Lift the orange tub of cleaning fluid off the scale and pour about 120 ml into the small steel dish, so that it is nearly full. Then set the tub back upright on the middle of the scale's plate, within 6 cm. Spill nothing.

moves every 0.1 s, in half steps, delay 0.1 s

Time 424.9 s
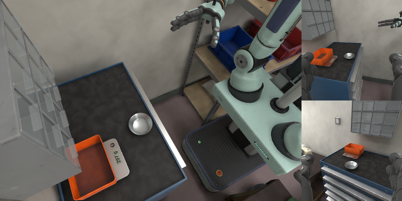C559 R546626403441513420420501560152t500408677i515590678m485590678e624560401 L579621252434519573574500567152t500592677i515409678m485409678e678569262

hold
Rt500498499i500503499m500503499
Rt500490494i500510495m500510495
Rt500480487i500520488m500520488
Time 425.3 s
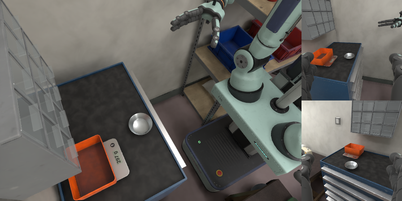C559 R546626403441513420420501560152t500407676i515592678m485592678e624560401 L579621252434519573574500567152t500592677i515409678m485409678e678569262

Rt500477483i500523485m500523485
Rt500481485i500520486m500520486
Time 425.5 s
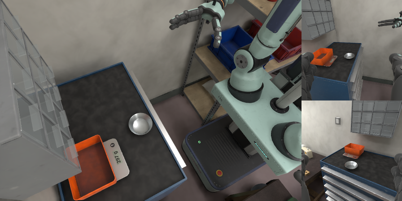C559 R546626403441513420420501560152t500395668i515603671m485603671e624560401 L579621252434519573574500567152t500592677i515409678m485409678e678569262

hold
Rt500496496i500505496m500505496
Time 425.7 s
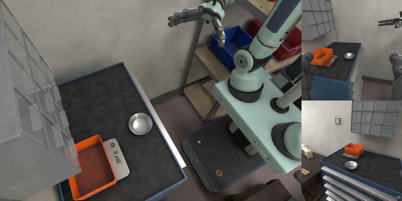C559 R546626403441513420420501560152t500383659i515615663m485615663e624560401 L579621252434519573574500567152t500592677i515409678m485409678e678569262

hold
hold
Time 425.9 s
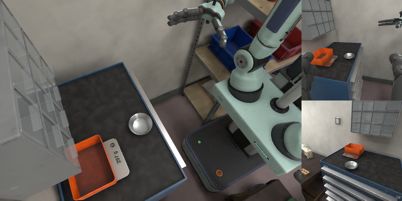C559 R546626403441513420420501560152t500381657i515618660m485618660e624560401 L579621252434519573574500567152t500592677i515409678m485409678e678569262

R495502495500498498500
R488506488499496496500
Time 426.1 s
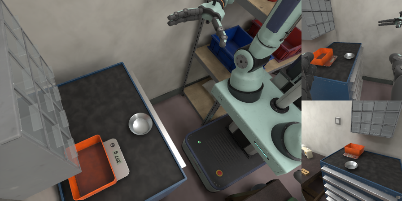C559 R546626403441514420420501560152t500381656i515618660m485618660e624560401 L579621252434519573574500567152t500592677i515409678m485409678e678569262

R472512476501492490500
R456518460502486484500
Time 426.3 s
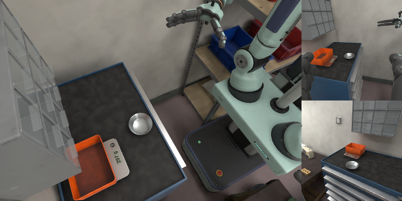C559 R544627401443515419419503558152t500381656i515618660m485618660e623559402 L579621252434519573574500567152t500592677i515409678m485409678e678569262

R441524446503480479500
R430528436502476475500e470502555
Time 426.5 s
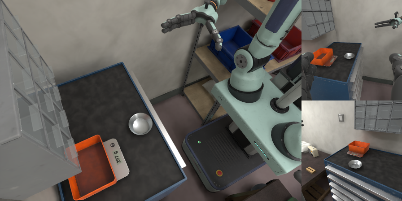C559 R539629396449519416415508553152t500381656i515618660m485618660e621559403 L579621252434519572574500567152t500592677i515409678m485409678e678569262

R423532429502476473500e465504574
R422534427502478473500
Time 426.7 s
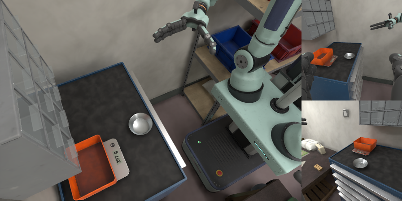C559 R532633389460524411412516544152t500381657i515618660m485618660e617560408 L579621251434519572574500567152t500592677i515409678m485409678e678569262

R424532426505482477500
R426530424507486479500
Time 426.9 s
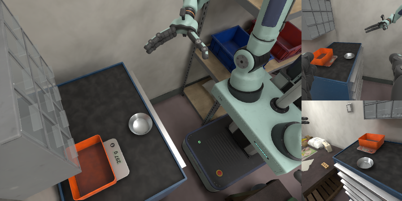C559 R524637381470528409410524537152t500381657i515618660m485618660e611561417 L579621252434519572574500567152t500592677i515409678m485409678e678569262

R430528425507490481500
R435526429510494484500
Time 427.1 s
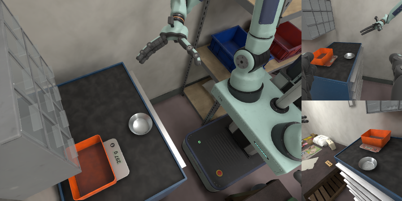C559 R517640373478532408410530532152t500381657i515618660m485618660e604563426 L579621252434519572574500567152t500592677i515409678m485409678e678569262

R437524430512498488500
R441522430513502490500
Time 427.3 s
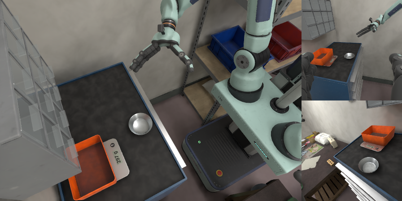C559 R510643365483536408411534530152t500381657i515618660m485618660e597567434 L579621252434519572574500567152t500592677i515409678m485409678e678569262

R443522432513508492500
R445522431515510494500
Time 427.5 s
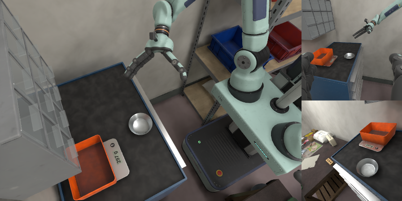C559 R505645358484540410413537532152t500381657i515618660m485618660e591571441 L579621252434519572574500567152t500592677i515409678m485409678e678569262

R450520433517510493500
R452520436518512495500
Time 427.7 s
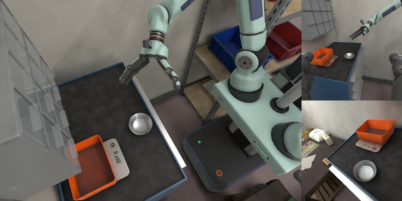C559 R499648350482546413415537537152t500381657i515618660m485618660e585574444 L579621252434519572574500567152t500592677i515409678m485409678e678569262

R455518440516514498500
R459516441516514498500e457516482
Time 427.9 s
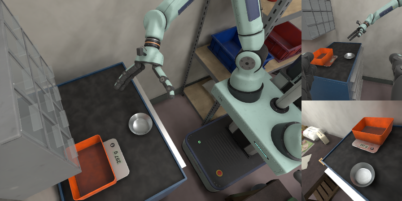C559 R494650344480551416417536542152t500381657i515618660m485618660e579577443 L579621252434519572574500567152t500592677i515409678m485409678e678569262

R462516445516514498500e458514478
R462514447516514500500e461508467
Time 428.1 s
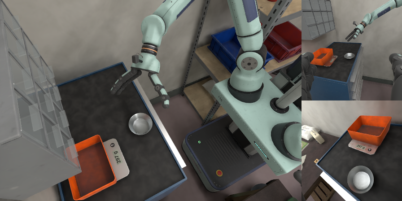C559 R490652338477556420419535548152t500381657i515618660m485618660e574579442 L579621252434519572574500567152t500592677i515409678m485409678e678569262

R464514451516514500500e466502459
R467514452516514500500e471500452
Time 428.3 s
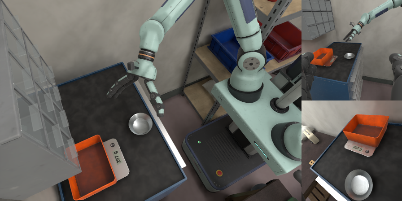C559 R486654332474560425422533553152t500381657i515618660m485618660e570580438 L579621252434519572574500567152t500592677i515409678m485409678e678569262

R467512454514514500500e474500447
R469512454514514500500e477498443
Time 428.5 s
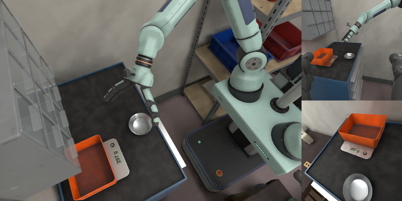C559 R483656327471564429424530558152t500381657i515618660m485618660e566580434 L579621252434519572574500567152t500592677i515409678m485409678e678569262

R469512454514514500500e479498438
R471512456514514500500e480498436
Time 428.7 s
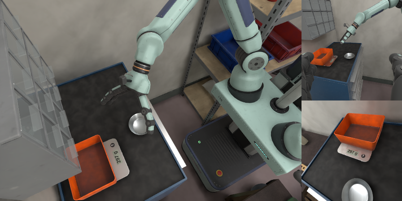C559 R479657323468568434427527563152t500381657i515618660m485618660e563580428 L579621252434519572574500567152t500592677i515409678m485409678e678569262

R469512452516514500500e480502430
R466514446518516499500e476506423
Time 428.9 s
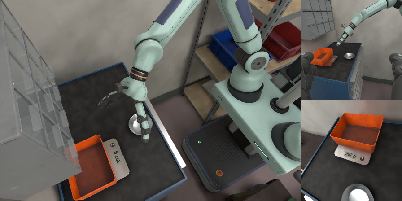C559 R476658318465571439431524568152t500381657i515618660m485618660e561580421 L579621252434519572574500567152t500592677i515409678m485409678e678569262

R463516443518518499500e473512415
R458518435520520501500e468522406
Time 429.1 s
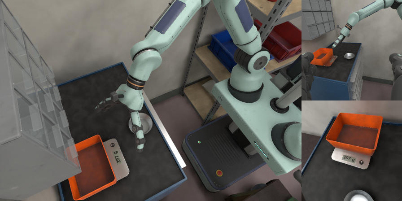C559 R473660312463575446435520573152t500381657i515618660m485618660e558581413 L579621252434519572574500567152t500592677i515409678m485409678e678569262

R451522426524524500500e461536387
R448522423524526500500e465546372
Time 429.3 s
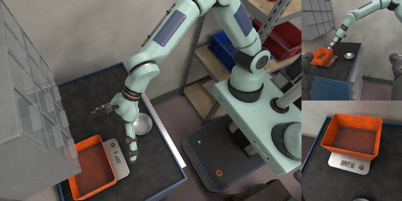C559 R468662305459579454440514579152t500381657i515618660m485618660e555584404 L579621252434519572574500567152t500592677i515409678m485409678e678569262

R451520428522524501500
R463516445518518501500
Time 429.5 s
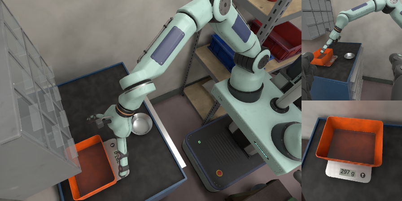C559 R462665297456583465448508585152t500381657i515618660m485618660e551589391 L579621251434519572574500567152t500592677i515409678m485409678e678569262

R476510463512512502500
R487506482509508503500
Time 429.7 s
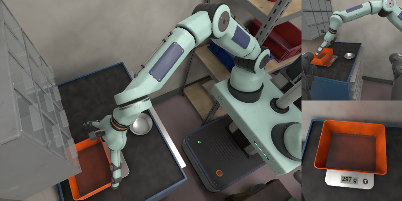C559 R459666292454585473452502588152t500381657i515618660m485618660e549594379 L579621251434519572574500567152t500592677i515409678m485409678e678569262

hold
hold
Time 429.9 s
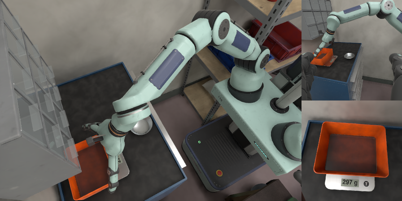C559 R458667291453585476455500589152t500381657i515618660m485618660e549596374 L579621252434519572574500567152t500592677i515409678m485409678e678569262

hold
R500500500
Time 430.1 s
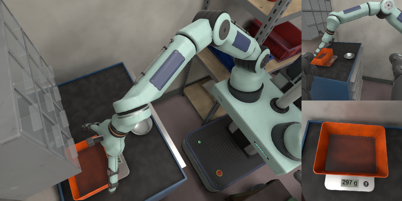C559 R458667291453585476455499589152t500381657i515618660m485618660e549596373 L579621252434519573574500567152t500592677i515409678m485409678e678569262

hold
R498506498
R495516497
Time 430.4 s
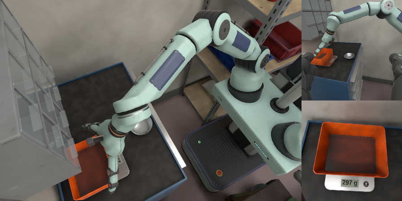C559 R458667291452585476455499589152t500381657i515618660m485618660e549596373 L579621252434519573574500567152t500592677i515409678m485409678e678569262

R489530496
R483542492
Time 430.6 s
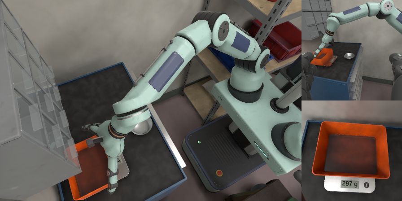C559 R457669290453585476455500589152t500381657i515618660m485618660e549597373 L579621252434519573574500567152t500592677i515409678m485409678e678569262

R481544493
R481538493t500503503i500498501m500498501
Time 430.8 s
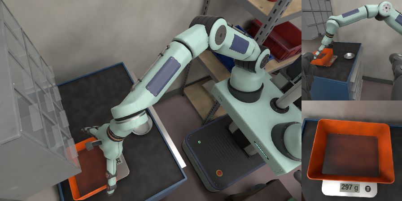C559 R455674289453585476455500589152t500381657i515618660m485618660e547600371 L579621252434519573574500567152t500592677i515409678m485409678e678569262

R485526494t500506506i500494503m500494503
R491518495t500509508i500491505m500491505
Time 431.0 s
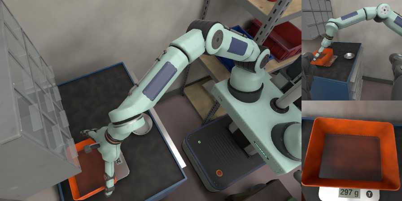C559 R453677288453585476455500589152t500382658i515617661m485617661e546602370 L579621252434519573574500567152t500592677i515409678m485409678e678569262

R496508499t500511509i500489507m500489507
R498502500t500511508i500489508m500489508
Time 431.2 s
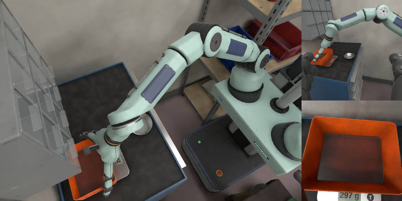C559 R453679288453585476455500589152t500388663i515611664m485612664e545604369 L579621252434519573574500567152t500592677i515409678m485409678e678569262

Rt500511508i500489508m500502498
Rt500501500i500489508
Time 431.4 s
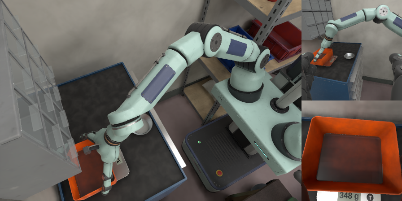C559 R453679288452585476455499589152t500392667i515605669m485610666e545604369 L579621252434519573574500567152t500592677i515409678m485409678e678569262

Rt500505503i500497501m500493504
Rt500512506i500490504m500486508
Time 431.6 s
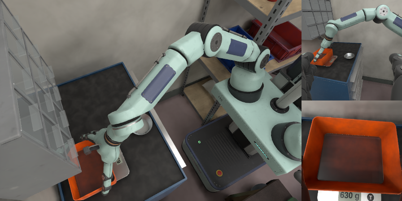C559 R453679288452585476455499589152t500393667i515606670m485612663e545604369 L580621252434519573574500567152t500592677i515409678m485409678e678569262

Rt500521510i500485505m500481510
Rt500523510i500483507m500482509
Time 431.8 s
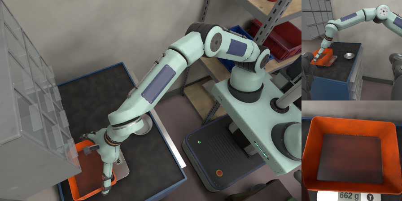C559 R453679288452585477455499589152t500393667i515605669m485608666e545604369 L579621252434519573574500567152t500592677i515409678m485409678e678569262

hold
Rt500522510
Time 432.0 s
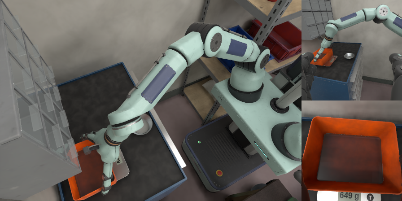C559 R453679288452585476455499589152t500395668i515604669m485608666e545604369 L579621252434519573574500567152t500592677i515409678m485409678e678569262

hold
R500500500i500483508m500484509
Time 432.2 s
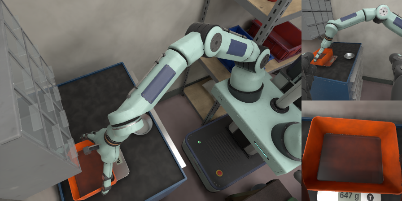C559 R453679288452585477455499589152t500395668i515604669m485608666e545604369 L579621252434519573574500567152t500592677i515409678m485409678e678569262

R500492500
R500484502
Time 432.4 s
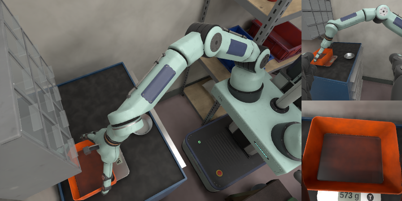C559 R453678288453585477455499589152t500395668i515604669m485608666e545604369 L579621252434519573574500567152t500592677i515409678m485409678e678569262

R502478502
R502480502498500500500
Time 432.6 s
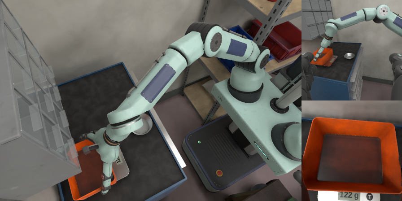C559 R453677288453585477455499589152t500395668i515604670m485608666e545604369 L579621251434519573574500567152t500592677i515409678m485409678e678569262

R502486500
hold
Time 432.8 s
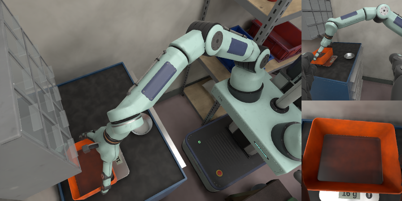C559 R453675288453585476455500589152t500395668i515604670m485608666e545603369 L579621252434519573574500567152t500592677i515409678m485409678e678569262

hold
hold
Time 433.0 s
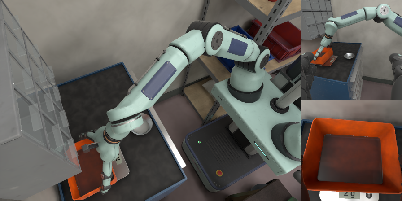C559 R453675288453585476455500589152t500395668i515604670m485608666e546603369 L579621252434519573574500567152t500592677i515409678m485409678e678569262

R502490502
R504482501
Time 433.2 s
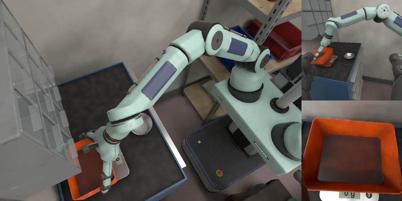C559 R453675288453585476455500589152t500395668i515604670m485608666e546603369 L579621252434519573574500567152t500592677i515409678m485409678e678569262

R517472508498494500500
R532468513496490503500
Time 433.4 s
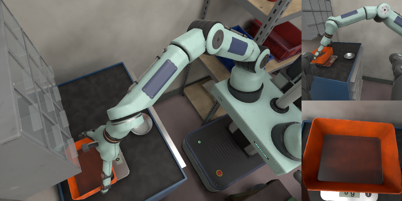C559 R454673288453585476454500589152t500395668i515604670m485608666e546602370 L579621252434519573574500567152t500592677i515409678m485409678e678569262

R552468525492484503500
R569472530490478501500i500483507m500484508e523440590
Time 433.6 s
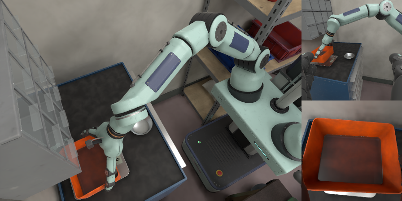C559 R458670290453584472450501587152t500395668i515604670m485608666e548598374 L579621251434519573574500567152t500592677i515409678m485409678e678569262

R578476535490474501500
R580478535490474503500
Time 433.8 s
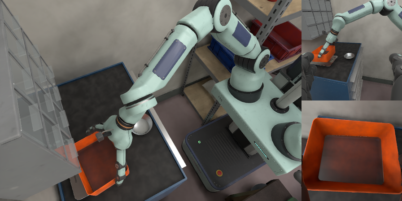C559 R465667293455582465443504582152t500395668i515604670m485608666e550591383 L579621252434519573574500567152t500592677i515409678m485409678e678569262

R582480534488474502500
R582480532486474502500
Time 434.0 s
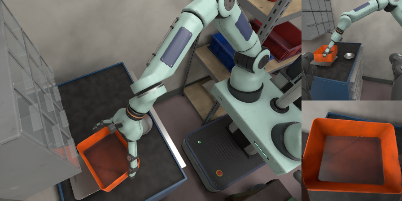C559 R474665297458580458435506576152t500395668i515604670m485608666e554586392 L579621252434519573574500567152t500592677i515409678m485409678e678569262

R580484533484476500500
R577490531480478499500
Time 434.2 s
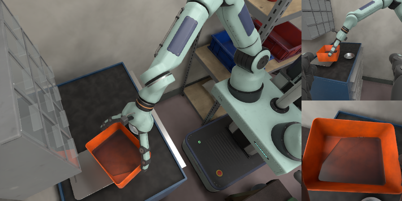C559 R482663300461577450429509570152t500395668i515604670m485608666e557582402 L579621252434519573574500567152t500592677i515409678m485409678e678569262

R569496528478482499500m500485507
R560502523476484500500
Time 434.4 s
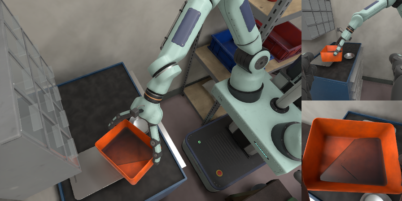C559 R490662303465573442424514563152t500395668i515604670m485608666e561579411 L579621252434519573574500567152t500592677i515409678m485409678e678569262

R549504519477488497500e505508564
R539504514479490497500e498514555
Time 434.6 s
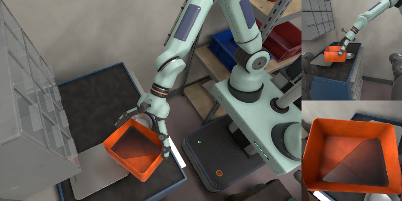C559 R497662306468568434421520558152t500395668i515604670m485608666e562579418 L579621252434519573574500567152t500592677i515409678m485409678e678569262

R534504511482492499500
R530506512482494499500
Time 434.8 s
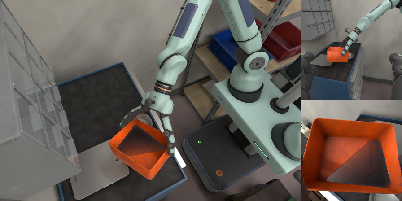C559 R500662307471563428419524554152t500395668i515604670m485608666e563580424 L579621252434519573574500567152t500592677i515409678m485409678e678569262

R526504512479494497500
R520502513479494497500i500482508m500486508
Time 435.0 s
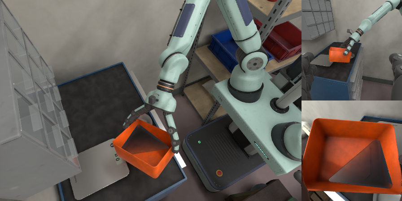C559 R504663308473559424419528551152t500395668i515604670m485608666e562582430 L579621251434519573574500567152t500592677i515409678m485409678e678569262

R512500510479496497500
R505498509481498497500
